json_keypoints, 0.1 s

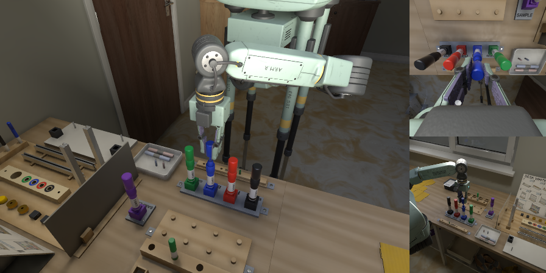R 615 85 930, 0 0 -100, 21 -98 0, 23. Base. Camera 1020 357 1355, -64 -46 -62, -57 82 -2
{"arm": {"points": [615.2, 85.4, 1050.4, 610.7, 106.0, 930.3, 619.6, 64.1, 930.5]}, "base": [0.0, 0.0, 0.000]}

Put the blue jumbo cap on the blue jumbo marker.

{"arm": {"points": [615.9, 85.8, 1041.4, 613.9, 95.4, 921.4, 618.1, 75.8, 921.4]}}
